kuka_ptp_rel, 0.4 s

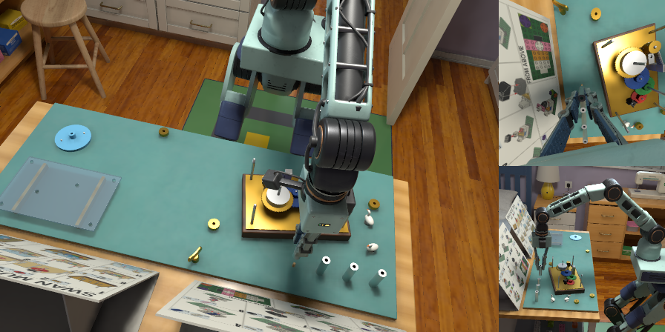R joints -17 44 -7 74 6 62 87, 616 137 114, 1 0 -100, -98 -21 -1, 14. Torso joints 278. Base. Camera 980 57 772, -61 -7 -79, -22 97 9

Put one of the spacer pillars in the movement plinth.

PTP_REL {A1 2.11, A2 -7.30, A3 -0.74, A4 3.83, A5 -0.41, A6 3.48, A7 -2.82}
GRIP(0.0)
